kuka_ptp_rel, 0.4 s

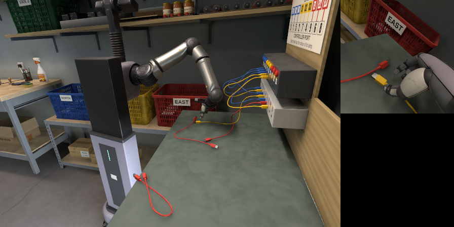R joints 131 39 -66 109 69 -80 -148, 211 -409 53, -8 32 -94, 91 40 6, 16, tips 13 19 104, 13 59 105, 5 37 63, -9 34 55. Torso joints 743. Base. Camera -776 -795 521, 79 48 -39, 49 -87 -7

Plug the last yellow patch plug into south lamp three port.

PTP_REL {A1 -3.71, A2 4.68, A3 5.78, A4 -2.98, A5 0.17, A6 1.53, A7 0.97}
GRIP(16.5)
